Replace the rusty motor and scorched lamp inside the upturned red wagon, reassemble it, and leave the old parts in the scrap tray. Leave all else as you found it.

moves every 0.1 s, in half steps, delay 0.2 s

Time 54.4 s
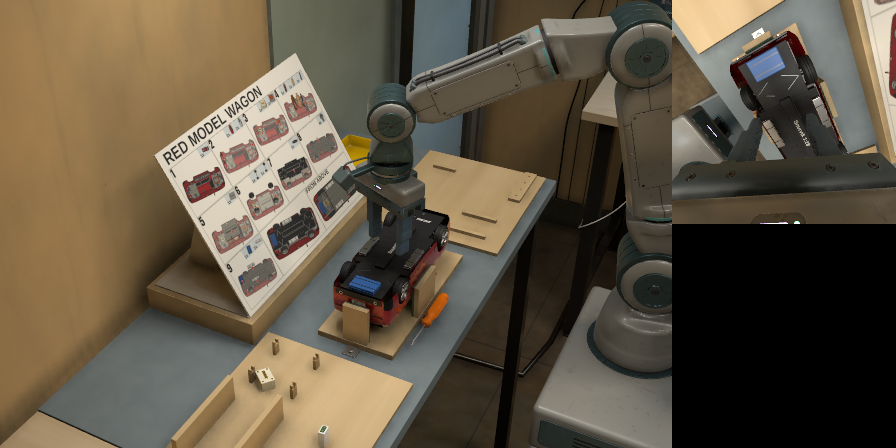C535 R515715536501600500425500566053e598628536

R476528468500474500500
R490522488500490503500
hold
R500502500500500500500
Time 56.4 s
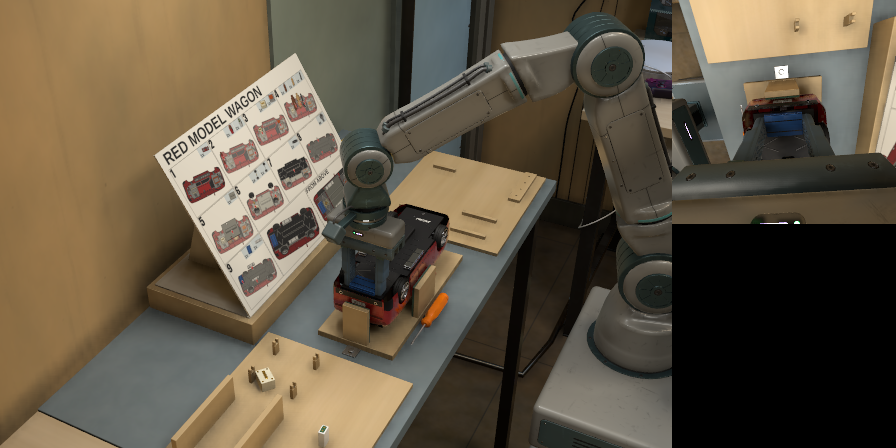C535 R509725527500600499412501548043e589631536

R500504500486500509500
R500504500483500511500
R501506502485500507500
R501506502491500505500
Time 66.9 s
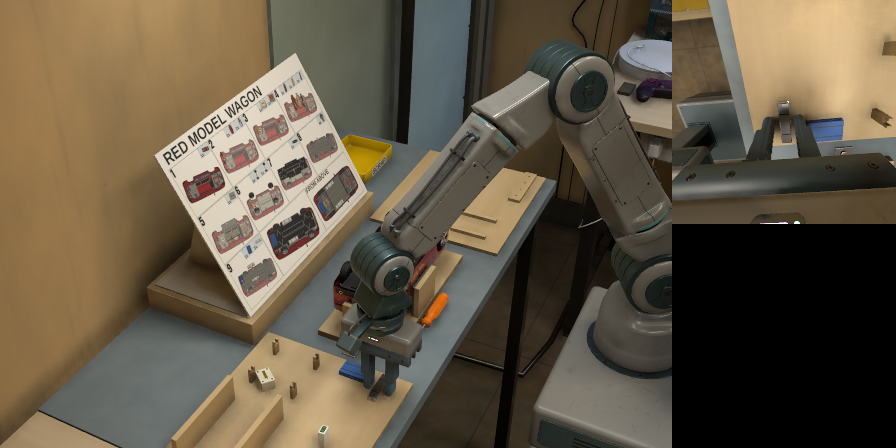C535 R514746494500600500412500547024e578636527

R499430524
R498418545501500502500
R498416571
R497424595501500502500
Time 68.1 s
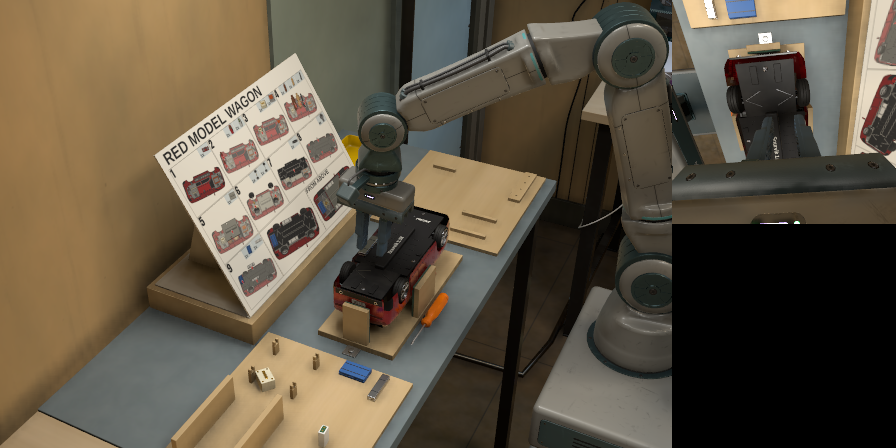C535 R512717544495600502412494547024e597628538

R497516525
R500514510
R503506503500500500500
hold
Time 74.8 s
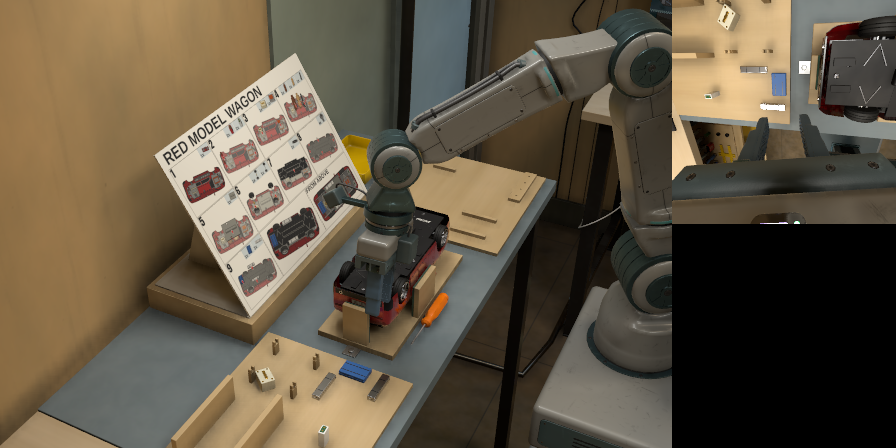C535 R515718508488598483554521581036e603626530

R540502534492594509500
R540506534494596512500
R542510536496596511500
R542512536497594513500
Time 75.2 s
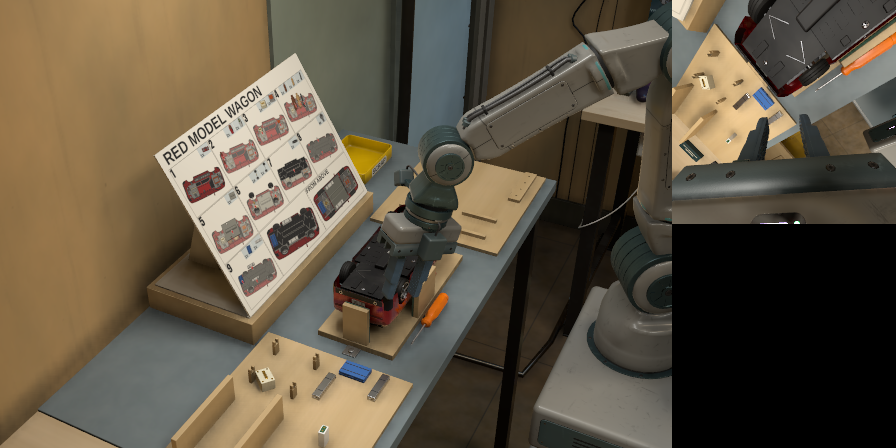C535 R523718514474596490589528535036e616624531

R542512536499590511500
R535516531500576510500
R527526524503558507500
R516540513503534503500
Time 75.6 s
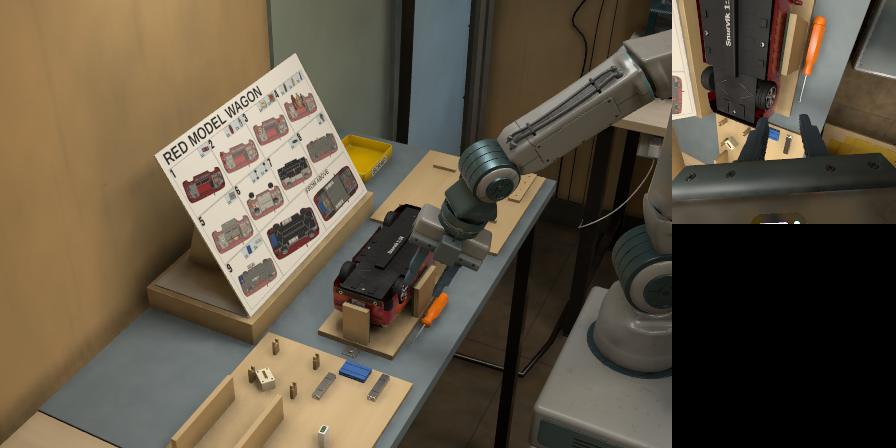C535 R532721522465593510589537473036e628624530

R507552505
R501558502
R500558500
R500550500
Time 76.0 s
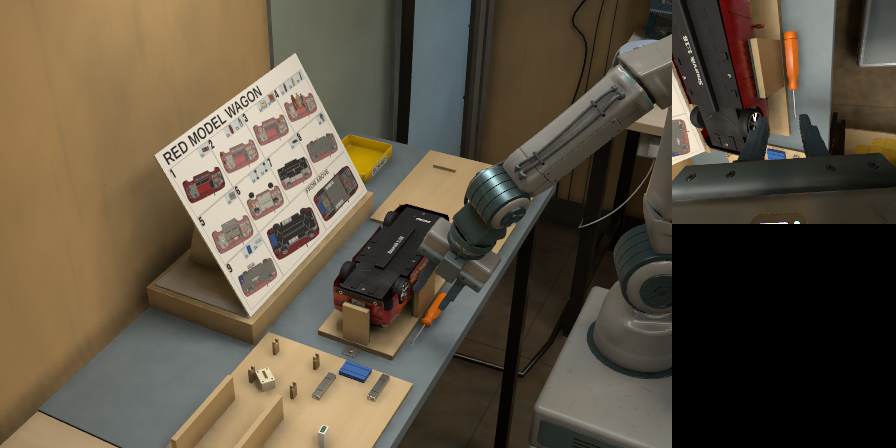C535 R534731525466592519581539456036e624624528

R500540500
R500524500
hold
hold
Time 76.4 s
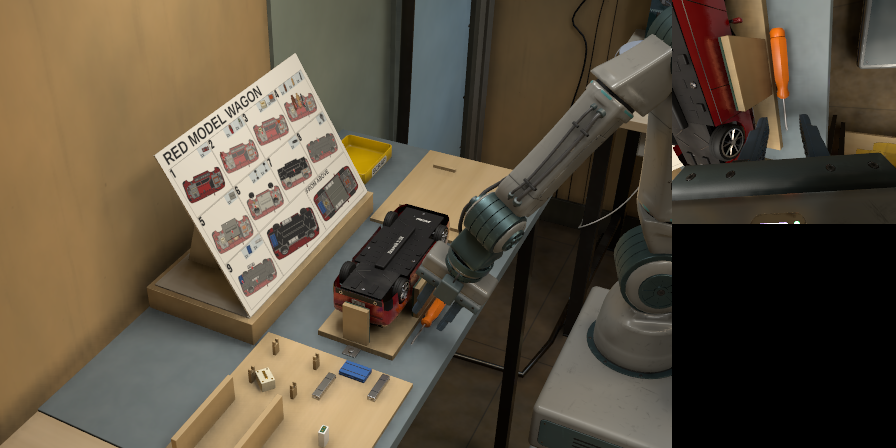C535 R534740524466592519581539456036e616624529

hold
R497508505500502500476
R493518511500504500500
R493524511
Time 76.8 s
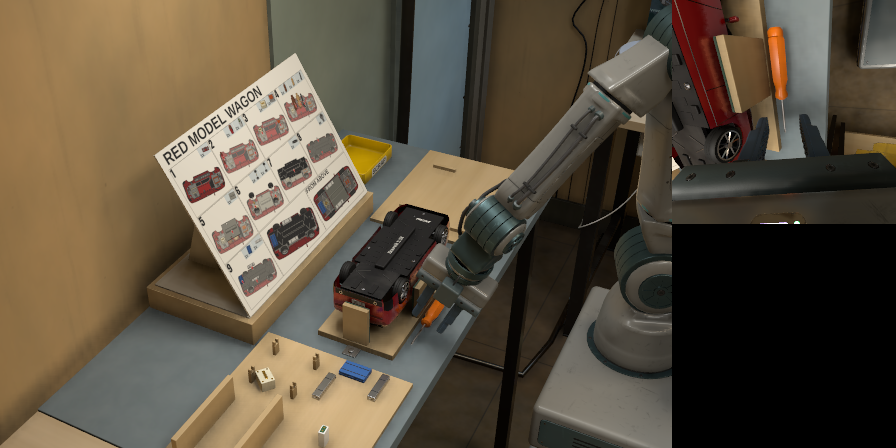C535 R534740525466592519581539456019e615624529

R493522508
R494520505
R492518506e478504495
R494516502e483504488
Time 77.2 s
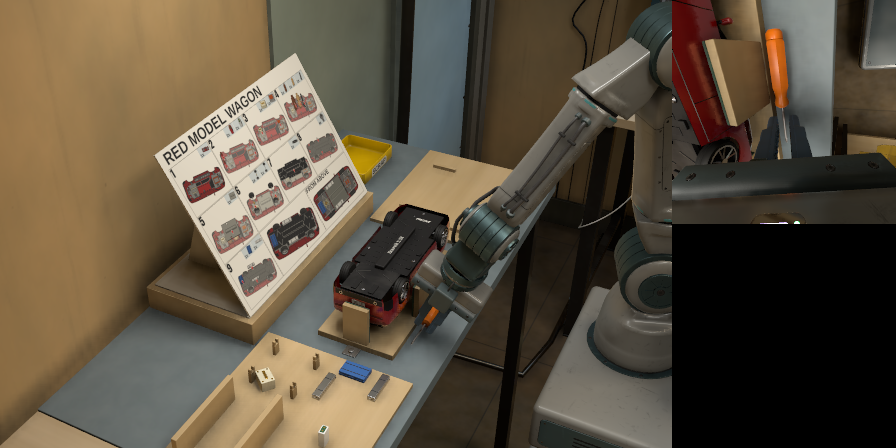C535 R533745527466592519580539455012e609625530

R496512501e489502486
hold
hold
hold
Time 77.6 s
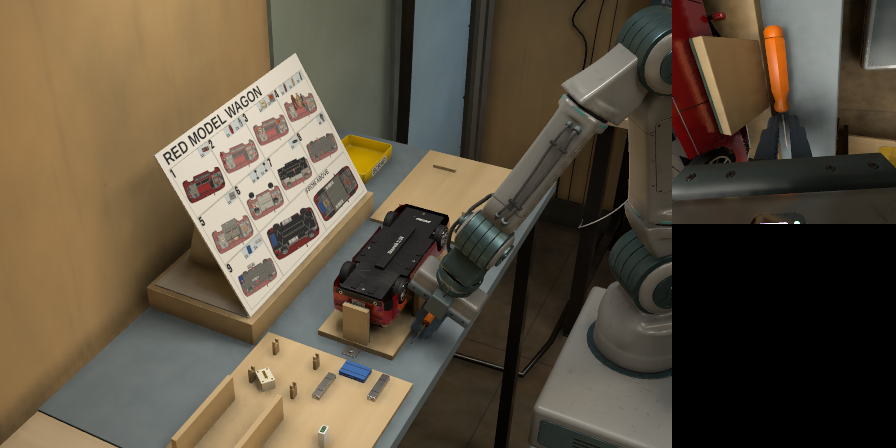C535 R532748527466592519580539455012e607626528

R500500500500500500488
hold
hold
hold
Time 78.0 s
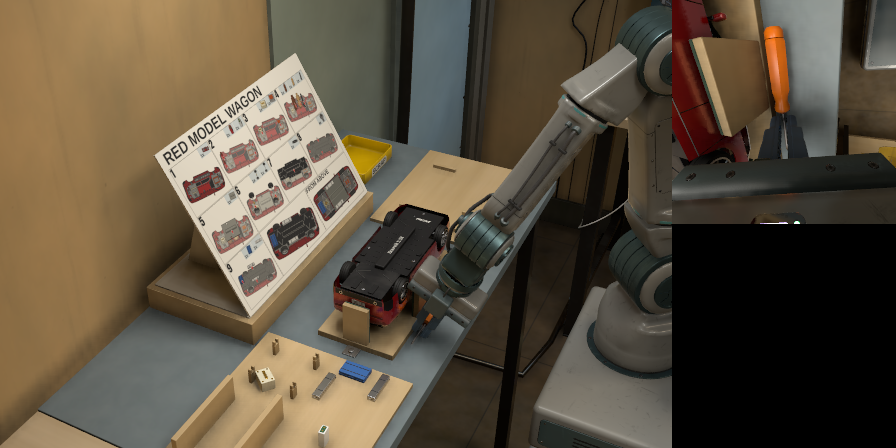C535 R532748527466592519580539455002e607626528

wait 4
R506500495
R512500490
R517498489e515498493
R518498491e517498489
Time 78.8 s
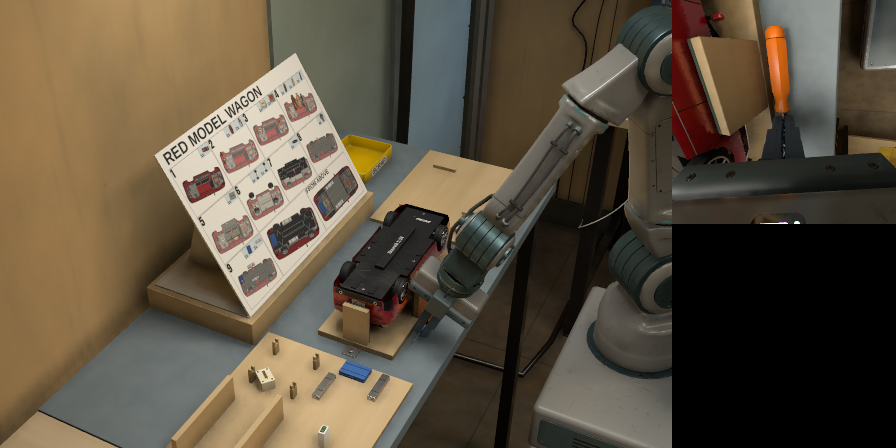C535 R532748527466592519580539455002e607626528

R517500489e518498491
R514500491e514498491
R514500491499500498500e512498493
R512500493e509498495
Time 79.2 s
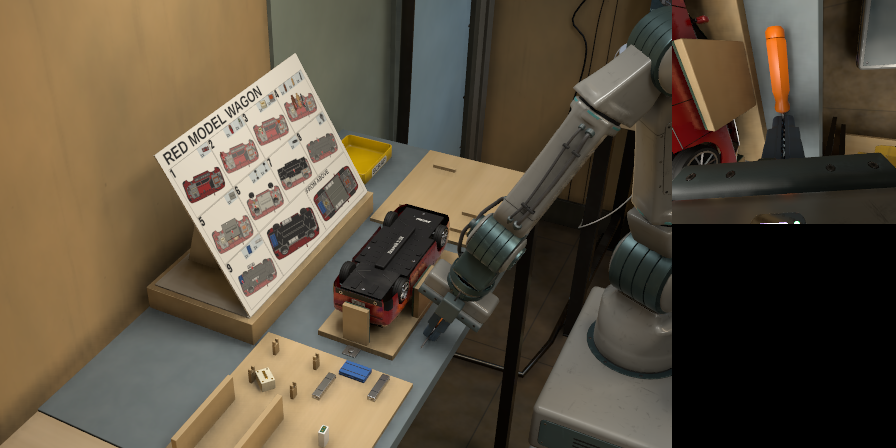C535 R536748524466592519580539455002e611625526

Re506500498
R501500502500500500510
hold
R500500500
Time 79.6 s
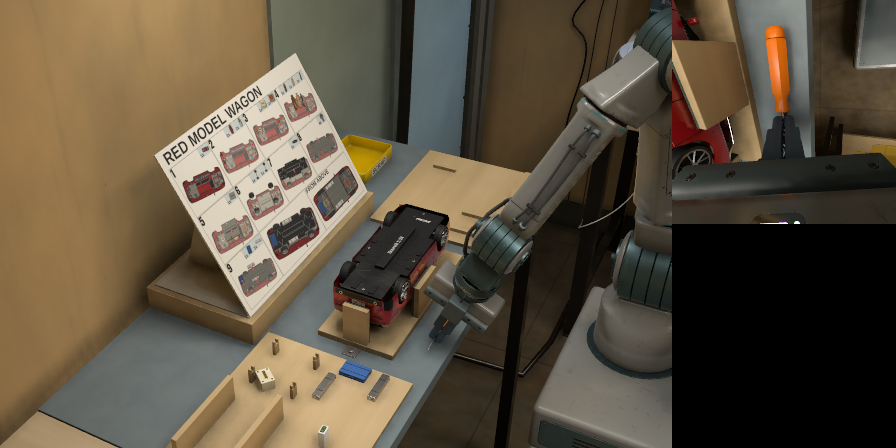C535 R538748524466592519580539455007e612625525

hold
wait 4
Re501500489
hold
Re503500485
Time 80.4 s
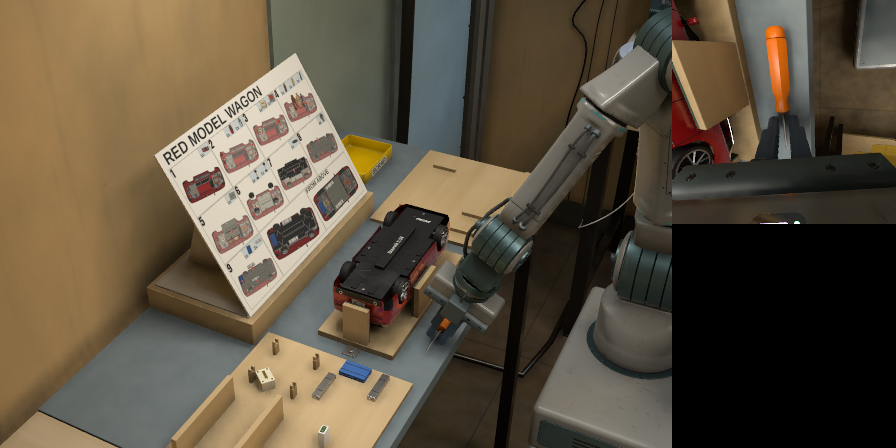C535 R538748524466592519580539455012e612625525

R501502502
Re505502481
Re505502475
Re509502472
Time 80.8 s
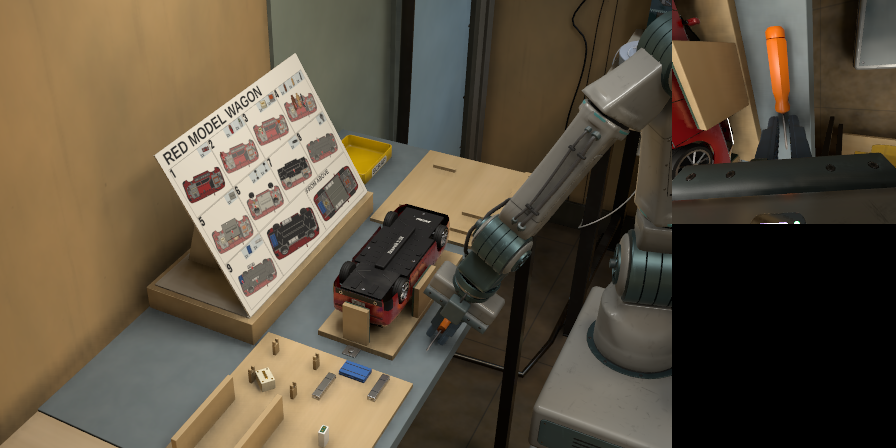C535 R538748523466592519580539455012e613625522

Re507504474
Re507504471
Re507504471
Re507504471
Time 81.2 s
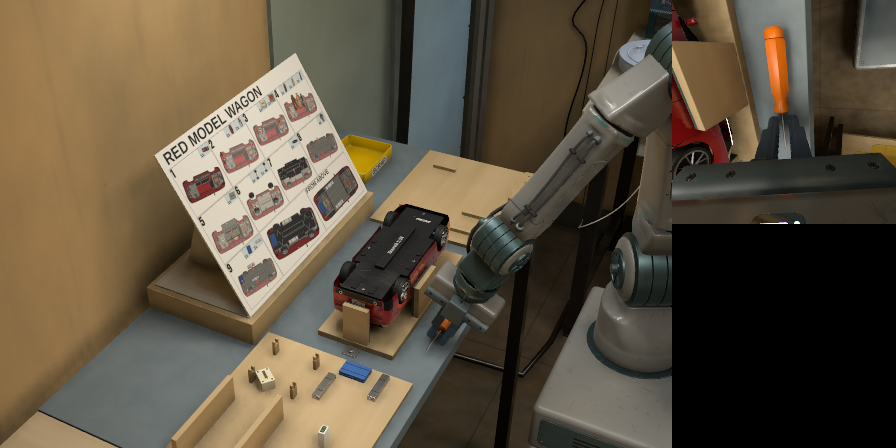C535 R538748523466592519580539455012e614626516

Re506504472
Re506504472
R498498501e507506474
Re507506474
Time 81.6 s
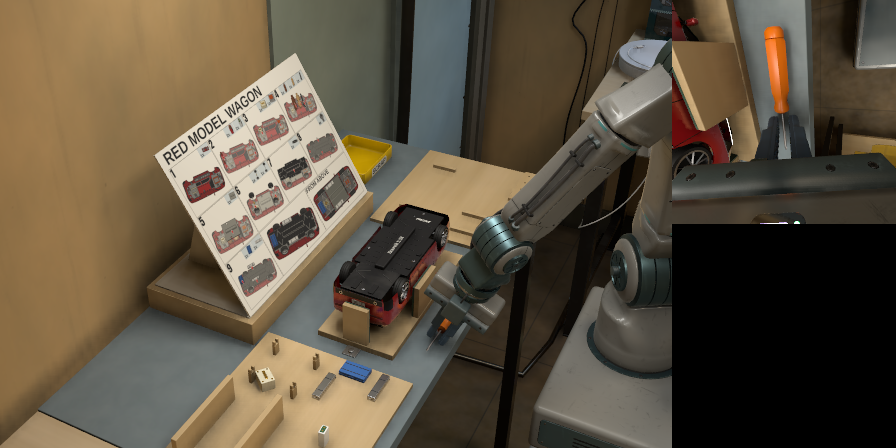C535 R538748523466592519580539455012e615627510

R500500500e505506475
Re504506473
Re506508472
R504490499
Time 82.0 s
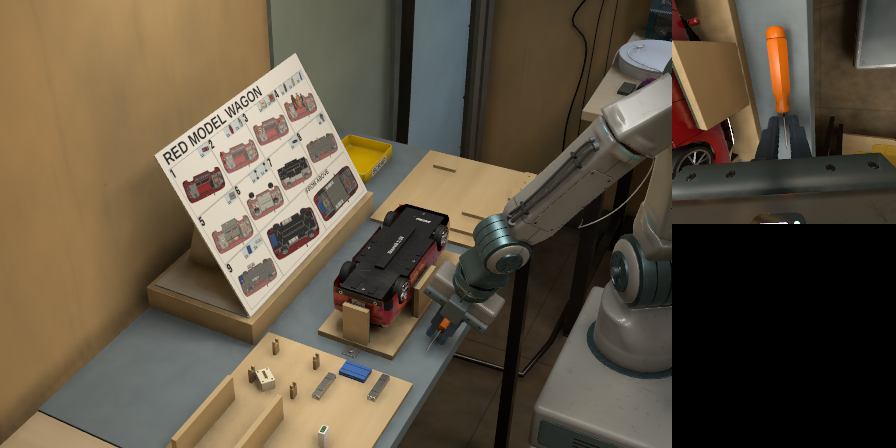C535 R538748523466592519581539455012e617628504

R509476495
R511468501
R512466511497498497516
R518474532493500485500
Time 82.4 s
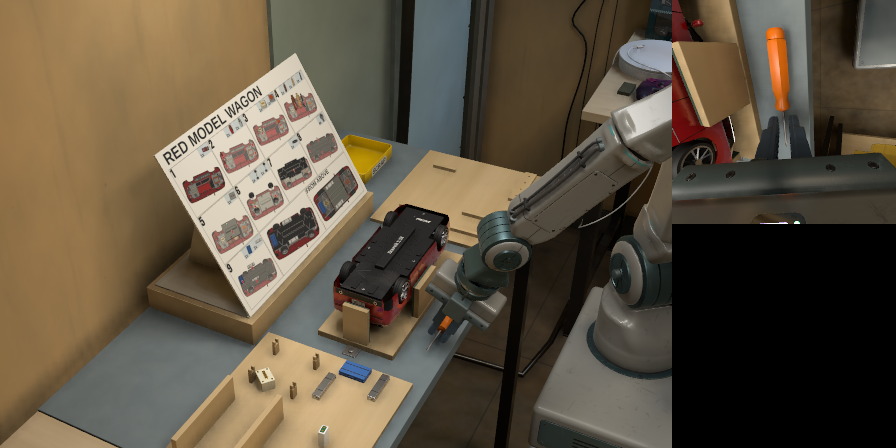C535 R539745523466592519580539455012e620629502

R528486557487500474500
R534494573484500467500e474486560
R536494574482500468500e468490546
R528500557487500474500e470492542
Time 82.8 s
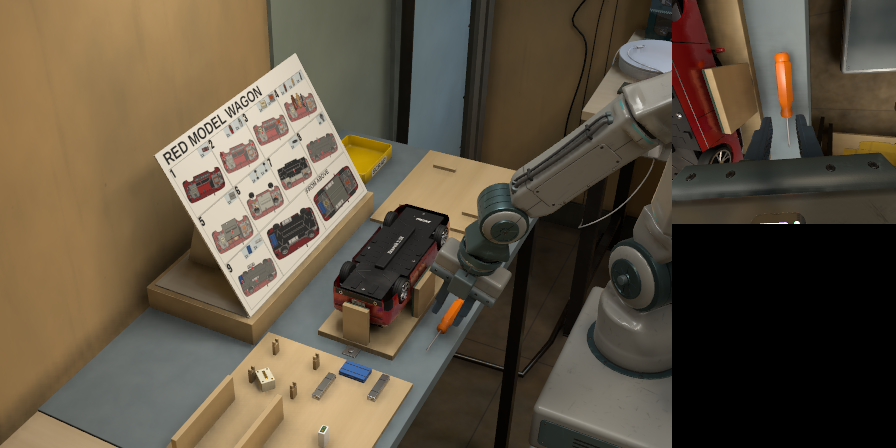C535 R543740529475596514584529454028e624627511

R518512535493500485500
R507516515497500493500
R503508503
hold
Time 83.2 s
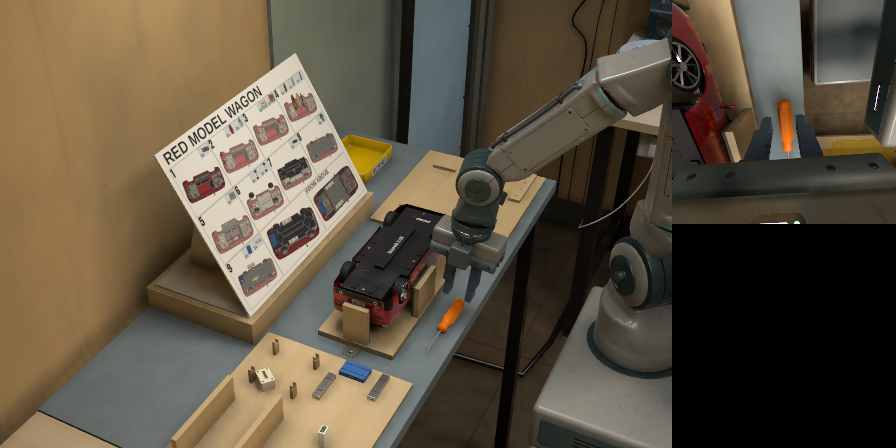C535 R548741542493600503587508452028e617625523

hold
R499512498502502499500
R499526498
R497532500
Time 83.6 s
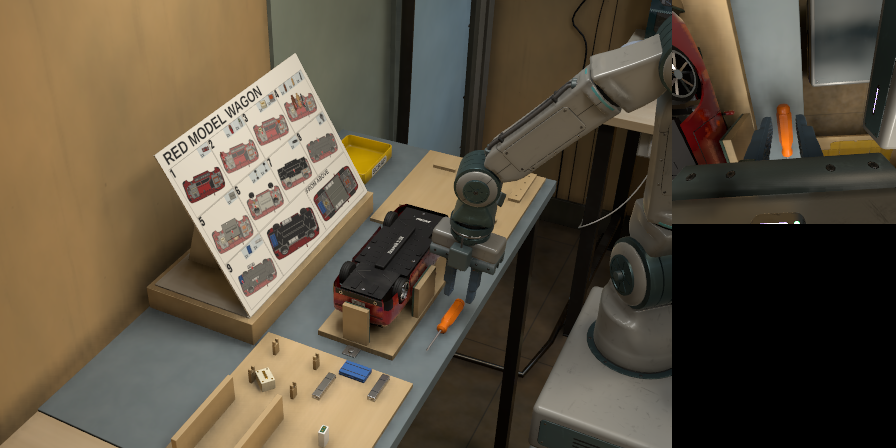C535 R549741542494600503587507452028e616625525

R497530500
R497524500
R497518500
hold
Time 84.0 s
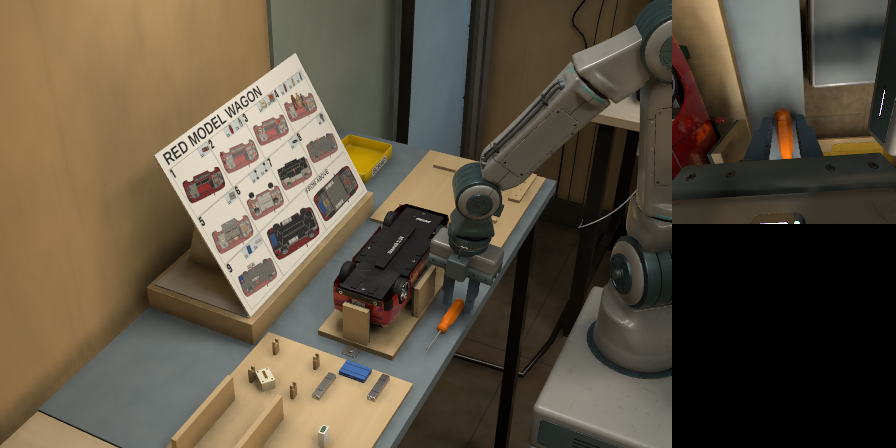C535 R548747542494600504587507451028e612625538

hold
R500504500500500500472
hold
R498504501
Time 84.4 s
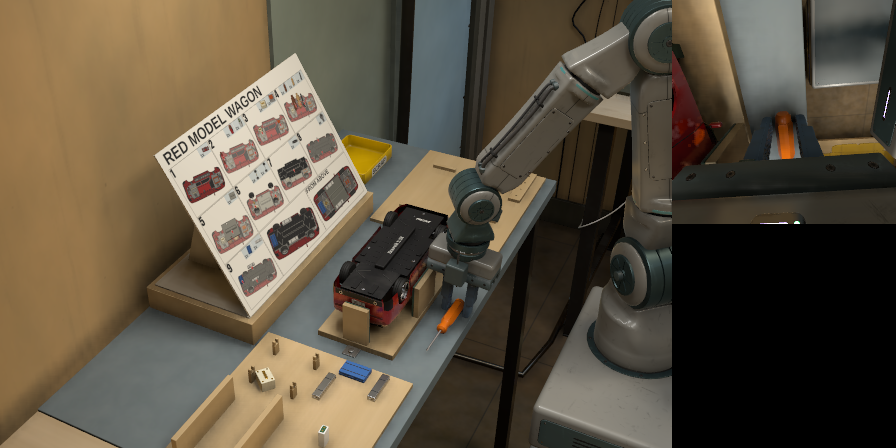C535 R548749542495600504587507451028e611626543

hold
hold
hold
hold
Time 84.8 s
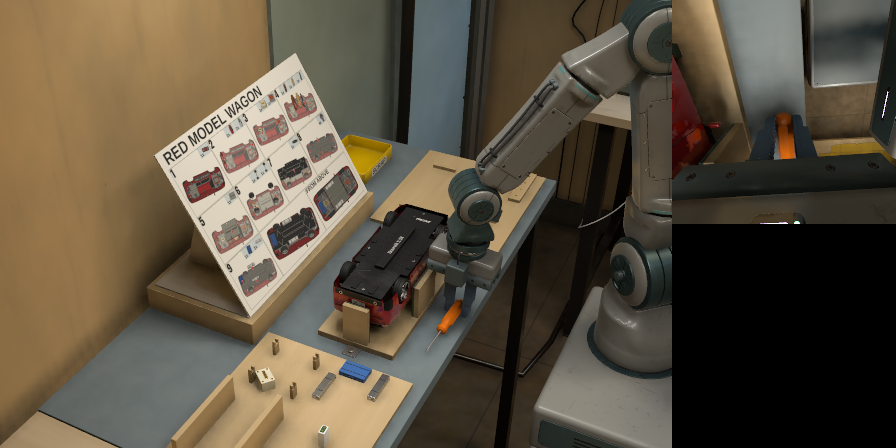C535 R548749541495600503587506451019e610626543

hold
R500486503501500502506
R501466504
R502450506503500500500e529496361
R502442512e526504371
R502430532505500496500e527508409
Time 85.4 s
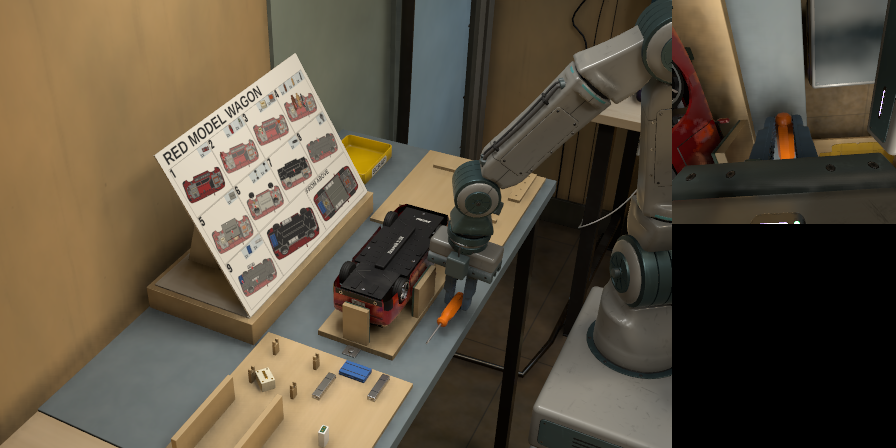C535 R548743542495600505587507451020e615625526

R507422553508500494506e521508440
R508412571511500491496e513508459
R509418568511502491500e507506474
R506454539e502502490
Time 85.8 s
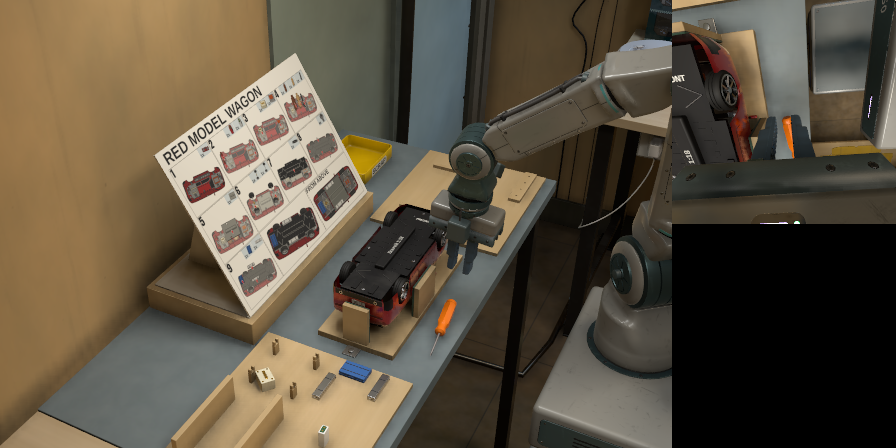C535 R549729550497600508587507452017e619626513

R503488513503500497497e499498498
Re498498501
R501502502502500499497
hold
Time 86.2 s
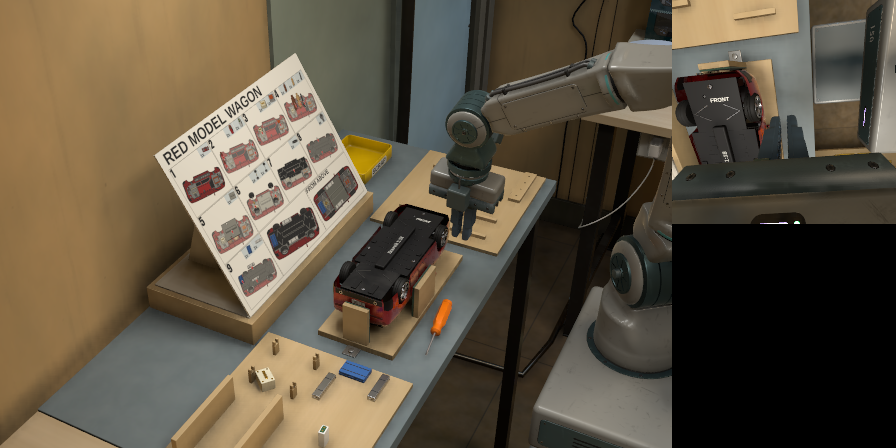C535 R550721557500599512587506452007e619627509

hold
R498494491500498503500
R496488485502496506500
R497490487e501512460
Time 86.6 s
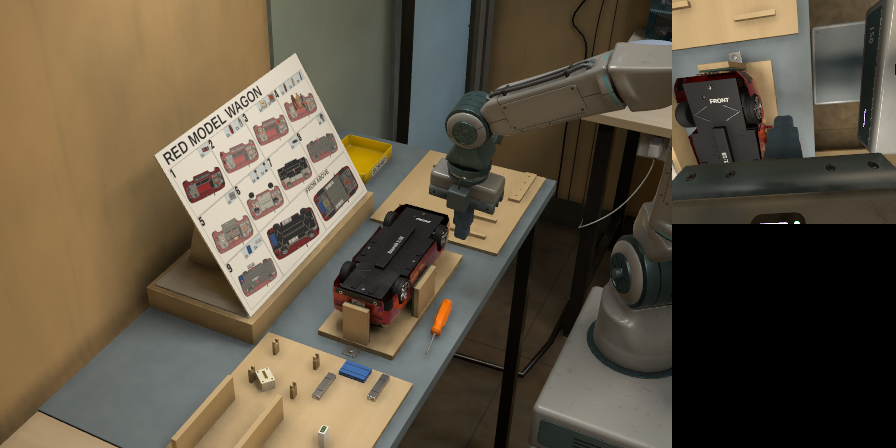C535 R550721557500599513587506452000e619627509

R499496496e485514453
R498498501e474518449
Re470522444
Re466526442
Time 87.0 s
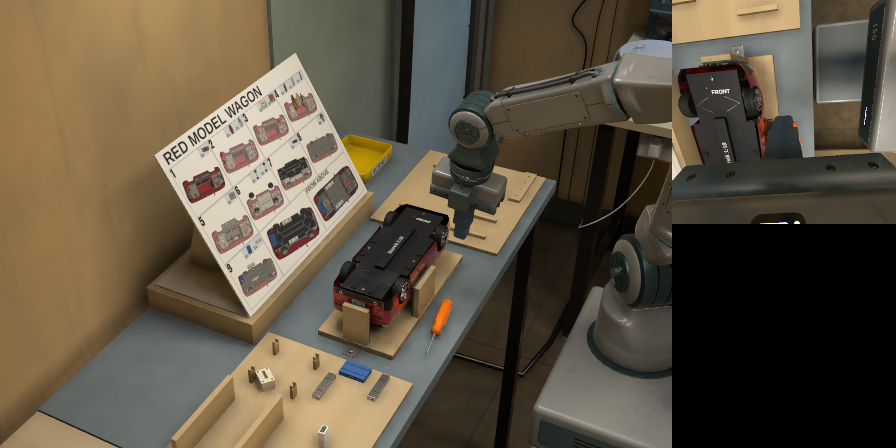C535 R549719555498599514588508453000e618630499

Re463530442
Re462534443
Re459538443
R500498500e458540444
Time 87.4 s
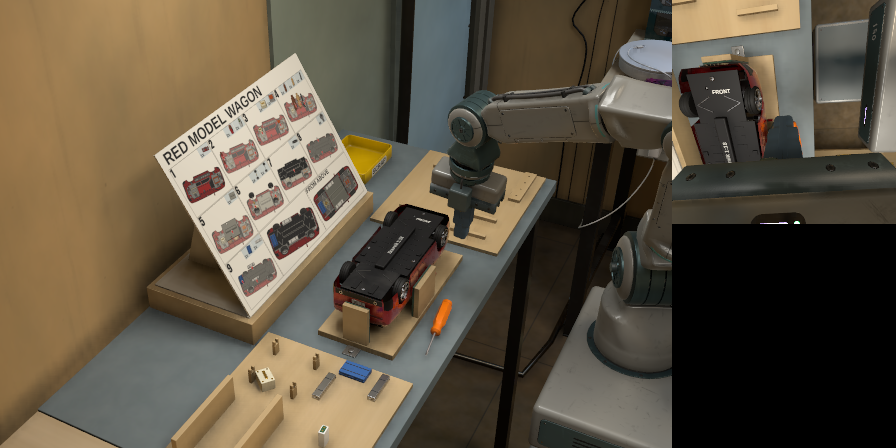C535 R549719555498599514588508453000e610636487

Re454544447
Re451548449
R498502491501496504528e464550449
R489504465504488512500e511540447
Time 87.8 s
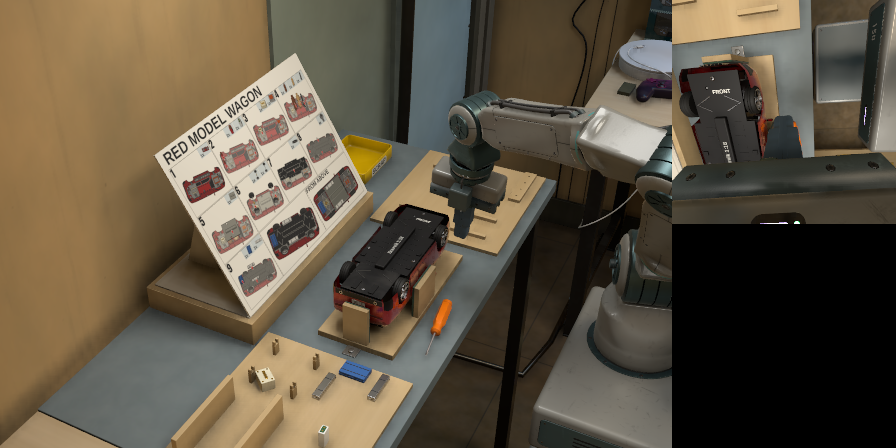C535 R549719555498599513588508453000e600646476

R485514443508484519500
R484534439506484521500
R485556450504486517500e551510477
R489574468502490512500e530494499
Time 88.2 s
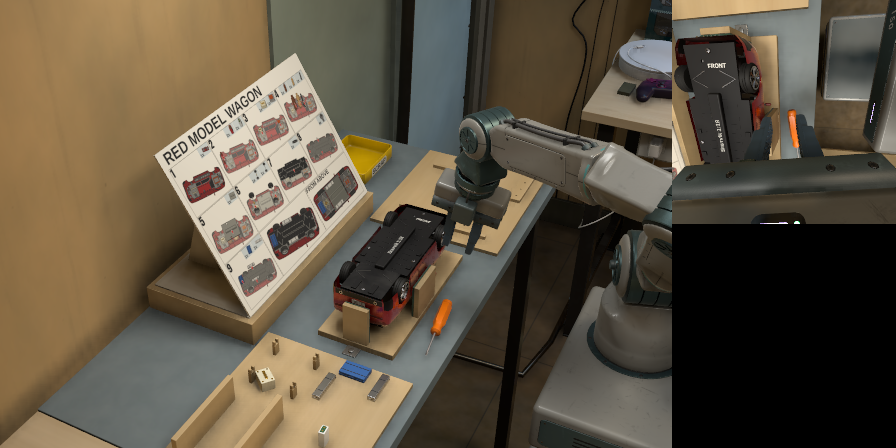C535 R547722547487598517590519461028e604652467

R495578484e505488509
R498562494500498503500
R497538497
R502516499
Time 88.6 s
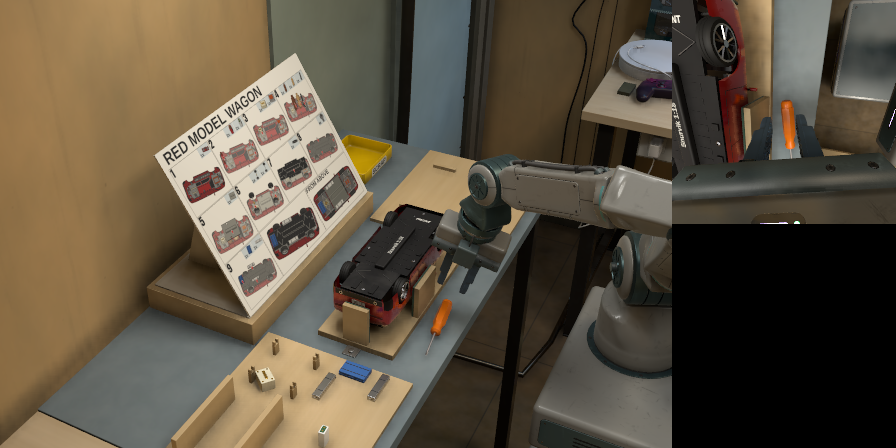C535 R545738541479596517591525467028e609652466

R500504500
hold
hold
R497512503493498503500
R493524503487494506500
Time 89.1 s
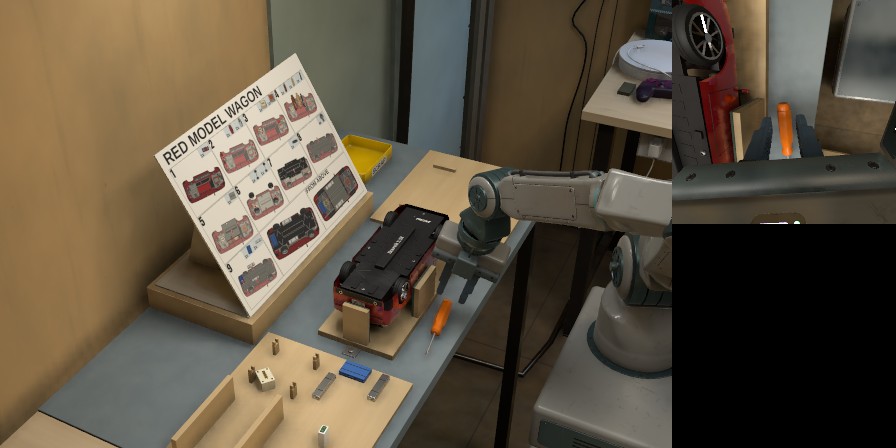C535 R545740540479596517591526467028e609652466

R492532506488496504500
R493532503
R494524502
R496516501
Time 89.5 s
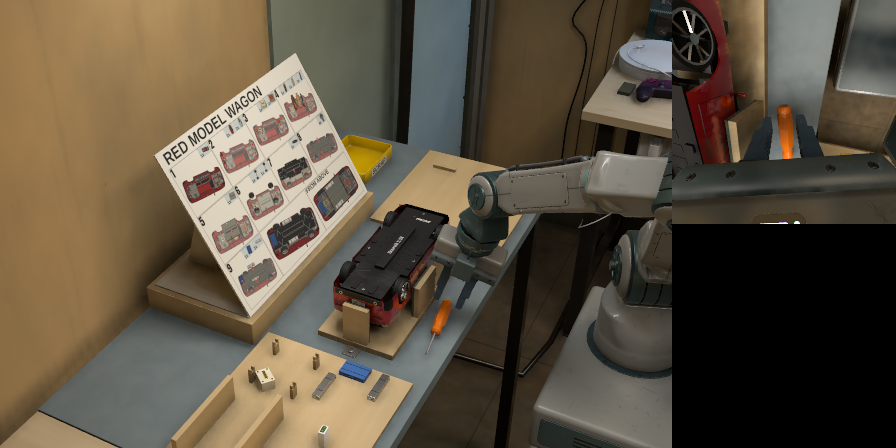C535 R544744541476597510591526467028e605646474

R498508501
hold
hold
R500500500500500500472
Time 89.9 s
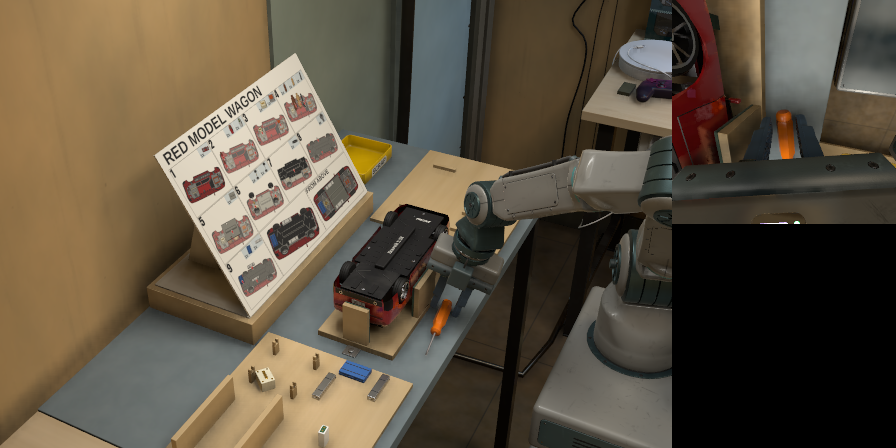C535 R543748541476597509591526467028e602645476

hold
hold
hold
hold
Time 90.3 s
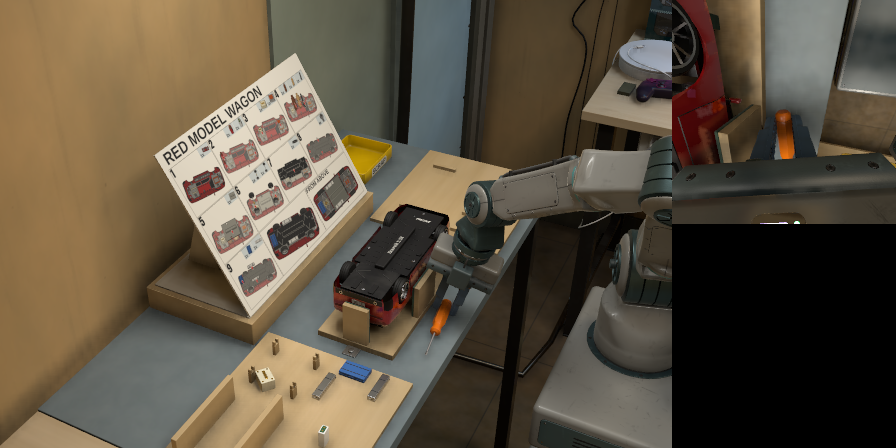C535 R543748541476597509591526467018e602645476

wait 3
R507500499495504491509
R513500497491508479500
R515500496490512475500
R517502496490514475500
R515504496490514478500
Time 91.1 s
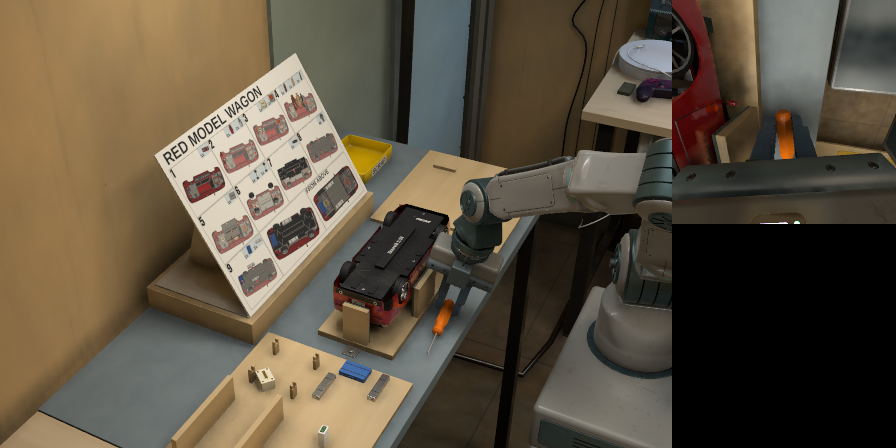C535 R545748541485599506591516463019e598647475

R512506496491512482500
R507510497494506489500
R503512500
hold
